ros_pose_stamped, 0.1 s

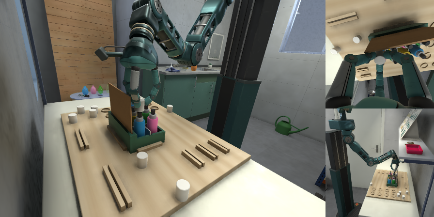R 482 322 1023, -1 -2 -100, -38 -93 2, 22, tips 0 -18 151, 16 9 152, -18 10 152. Base. Camera 536 728 1158, -27 -89 -35, -96 27 8
pose: {position: {x: 0.4818, y: 0.3219, z: 1.0233}, orientation: {x: 0.981, y: -0.193, z: -0.001, w: 0.012}}
gripper: {position: 0.0215}
thumb: {thumb_x: 0.0000, thumb_y: -0.0182, thumb_z: 0.1514}
index: {index_x: 0.0163, index_y: 0.0094, index_z: 0.1516}
middle: {middle_x: -0.0175, middle_y: 0.0101, middle_z: 0.1517}
base: {forward: 0.0000, left: 0.0000, turn_left: 0.000}

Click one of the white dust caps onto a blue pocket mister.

pose: {position: {x: 0.4808, y: 0.3224, z: 1.0102}, orientation: {x: 0.981, y: -0.193, z: -0.006, w: 0.011}}
gripper: {position: 0.0061}
thumb: {thumb_x: 0.0000, thumb_y: 0.0048, thumb_z: 0.1384}
index: {index_x: -0.0137, index_y: -0.0066, index_z: 0.1306}
middle: {middle_x: 0.0125, middle_y: -0.0069, middle_z: 0.1307}
